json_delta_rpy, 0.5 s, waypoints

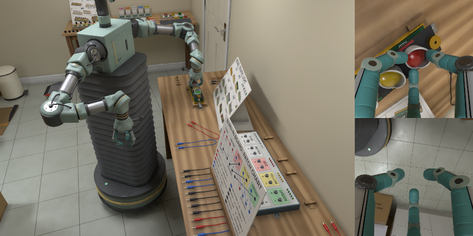R 302 -385 107, -2 -2 -100, 29 -96 1, 35, tips 0 -25 147, 22 13 147, -22 13 147. L 413 327 80, -22 39 -90, -45 78 44, 31, tips 0 30 146, 17 -9 146, -18 -11 146. Base. Camera 974 -1276 1016, -33 74 -58, 93 37 -4

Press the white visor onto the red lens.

{"right": {"position": {"x": 0.3, "y": 0.1, "z": 0.1}, "index": {"index_x": 0.2, "index_y": 0.0, "index_z": 0.2}, "middle": {"middle_x": 0.0, "middle_y": 0.1, "middle_z": 0.2}}, "left": {"position": {"x": -2.6, "y": 4.4, "z": -12.0}, "rotation": {"roll": -0.2, "pitch": 0.0, "yaw": -0.1}, "grip": 0.23, "thumb": {"thumb_x": 0.0, "thumb_y": -1.7, "thumb_z": -0.1}, "index": {"index_x": 0.9, "index_y": -2.0, "index_z": 1.0}, "middle": {"middle_x": -0.1, "middle_y": -0.2, "middle_z": 0.4}}}
